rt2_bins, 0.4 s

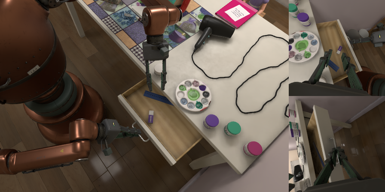R 558 256 32, 32 66 -68, 4 -72 -69, 7. L 473 428 179, 50 -28 -82, -50 -87 -1, 40. Camera 738 161 864, -34 26 -91, 59 81 1

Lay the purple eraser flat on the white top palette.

0 128 128 128 128 128 128 254 149 105 85 132 138 91 182
